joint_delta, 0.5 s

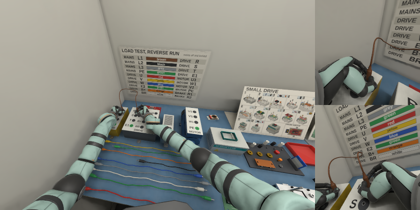R joints 49 4 -36 57 -19 -26 133, 669 64 93, 47 79 -40, 88 -46 13, 4, tips 19 28 89, 16 50 92, 5 38 53. L joints 39 12 -8 69 11 -42 93, 698 164 76, 56 -57 -60, -74 -66 -7, 4, tips 20 -27 90, 16 -51 92, 6 -38 53. Torso joints 266. Base. Head -7 36. Camera 134 -10 601, 74 -10 -66, -12 -99 1

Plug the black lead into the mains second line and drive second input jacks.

R498499501501496502501507t495495501i499506499m500499507 L499500500501500501500507t495504501i499494499m500501508 B500500500
